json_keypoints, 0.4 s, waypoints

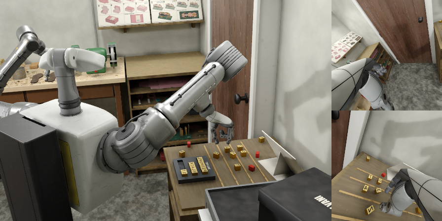R 638 -178 101, 0 1 -100, 54 -84 0, 16, tips 15 28 134, 16 73 136, 7 47 80, -11 43 71. L 381 558 337, 0 0 -100, -100 0 0, 104, tips 9 10 133, 25 -112 135, 6 -113 135, -11 -113 131. Camera -526 -882 823, 70 60 -39, 64 -77 -5
{"right": {"points": [638.0, -179.2, 220.5, 628.6, -163.4, 100.6, 648.0, -193.6, 100.5], "thumb": [14.9, 28.2, 134.3], "index": [16.2, 73.3, 135.7], "middle": [7.1, 47.2, 80.2], "ring": [-10.7, 43.1, 71.3]}, "left": {"points": [381.0, 558.4, 457.3, 318.9, 558.2, 337.4, 442.6, 558.3, 337.1], "thumb": [8.8, 9.9, 133.1], "index": [24.9, -112.5, 134.8], "middle": [6.5, -112.6, 135.3], "ring": [-11.4, -113.3, 131.3]}}

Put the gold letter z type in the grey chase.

{"right": {"points": [627.8, -154.2, 193.5, 627.8, -136.2, 73.6, 628.7, -171.4, 73.5], "thumb": [14.6, 28.3, 134.2], "index": [16.6, 72.5, 135.9], "middle": [7.1, 47.4, 80.3], "ring": [-10.7, 44.0, 70.6]}, "left": {"points": [381.0, 557.8, 457.6, 319.0, 557.6, 337.7, 442.7, 557.6, 337.4]}}
